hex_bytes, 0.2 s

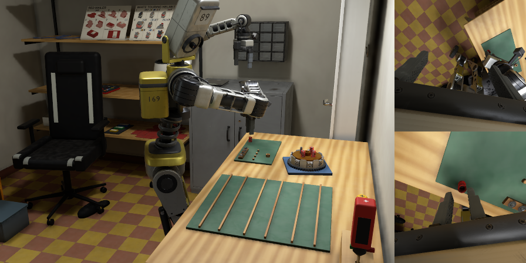R 241 578 1826, -1 100 0, 31 1 -95, 26. L 221 289 2011, 0 100 0, 46 0 -89, 110. Base. Camera 640, 0 30 95, 100 1 0

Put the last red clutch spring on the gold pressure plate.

8158288AD800800800C2B800800800800800800000800800800
